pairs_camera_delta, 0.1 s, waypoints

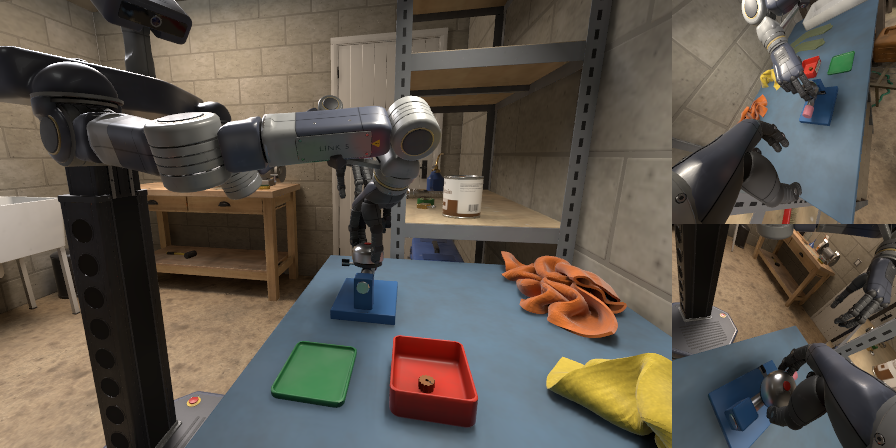R 58 48 590, 1 98 21, -31 -20 93, 52, tips 15 13 125, 24 80 126, 6 80 126, -10 40 66, -21 39 59. L 38 -73 798, 1 98 21, -57 -17 81, 55, tips 15 -12 124, 24 -82 125, 6 -82 126, -10 -40 66, -21 -39 59. Base. Camera 279, -1 -98 -21

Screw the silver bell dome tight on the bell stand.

R: position x=+0 y=+1 z=-2 rotation rx=-0.3 ry=+23.5 rz=+5.0 grip=-16 thumb thumb_x=+3 thumb_y=+32 thumb_z=-7 index index_x=-2 index_y=-16 index_z=-2 middle middle_x=+0 middle_y=-18 middle_z=-4 ring ring_x=+0 ring_y=+0 ring_z=-4 little little_x=+1 little_y=+0 little_z=-3 | L: position x=+0 y=+0 z=-1 rotation rx=+0.1 ry=-0.4 rz=+0.0 grip=-1 thumb thumb_x=+0 thumb_y=+0 thumb_z=+0 index index_x=+0 index_y=+0 index_z=+0 middle middle_x=+0 middle_y=+0 middle_z=+0 ring ring_x=+0 ring_y=+0 ring_z=+0 little little_x=+0 little_y=+0 little_z=+0 | base forward=+0 left=+0 turn_left=+0.0
